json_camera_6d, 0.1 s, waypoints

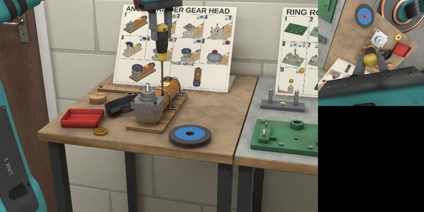R 5 -193 1192, 3 93 37, -88 21 -43, 31. Camera 532, -3 -93 -38
{"arm": {"position": [0.005, -0.193, 1.192], "rotation": [0.478, 0.314, -0.820, -0.878, 0.205, -0.433], "gripper": 0.031}}

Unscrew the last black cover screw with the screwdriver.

{"arm": {"position": [0.005, -0.191, 1.193], "rotation": [0.966, 0.073, -0.247, -0.256, 0.373, -0.892], "gripper": 0.022}}
